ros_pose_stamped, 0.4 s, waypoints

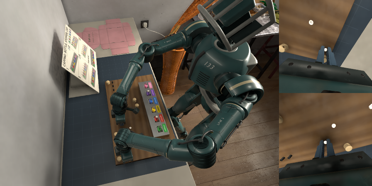R 540 64 30, 0 0 -100, 11 99 0, 10. L 547 256 29, 0 0 -100, -8 100 0, 9. Base. Camera 551 572 914, -14 -61 -78, -98 22 0
right_pose: {position: {x: 0.5396, y: 0.0642, z: 0.0296}, orientation: {x: -0.054, y: -0.999, z: -0.001, w: 0.001}}
right_gripper: {position: 0.0096}
left_pose: {position: {x: 0.5474, y: 0.2557, z: 0.0292}, orientation: {x: -0.038, y: 0.999, z: 0.002, w: 0.001}}
left_gripper: {position: 0.0095}
base: {forward: 0.0000, left: 0.0000, turn_left: 0.000}

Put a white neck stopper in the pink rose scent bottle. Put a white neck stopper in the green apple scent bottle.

right_pose: {position: {x: 0.4995, y: 0.0218, z: 0.0496}, orientation: {x: -0.058, y: -0.998, z: 0.000, w: -0.001}}
right_gripper: {position: 0.0074}
left_pose: {position: {x: 0.5116, y: 0.2328, z: 0.0592}, orientation: {x: -0.043, y: 0.999, z: 0.002, w: 0.001}}
left_gripper: {position: 0.0065}
base: {forward: -0.0005, left: -0.0004, turn_left: 0.000}
